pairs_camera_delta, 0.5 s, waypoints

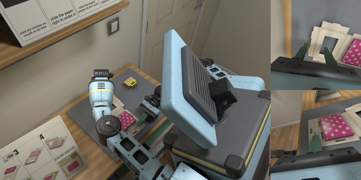R 22 181 1109, -61 79 -3, -72 -54 43, 0. L -187 52 1157, -11 57 81, 71 62 -33, 55. Base. Camera 990, 3 -65 -76

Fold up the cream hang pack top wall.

R: position x=+1 y=+7 z=+10 rotation rx=+0.9 ry=+1.1 rz=-1.0 | L: position x=-5 y=+20 z=+32 rotation rx=-4.5 ry=+3.1 rz=-2.7 | base forward=+0 left=+0 turn_left=+0.0
